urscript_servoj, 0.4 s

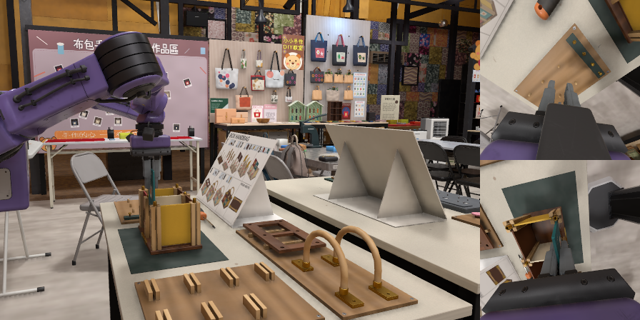R joints 120 36 70 117 -41 -95 19, 407 -85 164, 0 -1 -100, -99 11 0, 7. L joints 122 52 53 104 -47 -89 9, 503 254 118, 0 0 -100, -88 -48 0, 22. Torso joints 684. Base. Camera 143 -1082 363, 46 88 -14, 89 -46 0
servoj([2.0934, 0.6283, 1.2255, 2.0413, -0.7090, -1.6534, 0.3393]) # right
rq_move(235) # right
servoj([2.1360, 0.9046, 0.9204, 1.8165, -0.8199, -1.5619, 0.1555]) # left
rq_move(196) # left
set_torso([0.684])
set_base([0.000, 0.000, 0.0000])

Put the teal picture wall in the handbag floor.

servoj([1.9720, 0.6164, 1.1709, 2.0617, -0.9026, -1.5406, 0.3385]) # right
rq_move(254) # right
servoj([2.1382, 0.9051, 0.9207, 1.8170, -0.8179, -1.5641, 0.1563]) # left
set_torso([0.683])
set_base([0.000, 0.000, 0.0003])
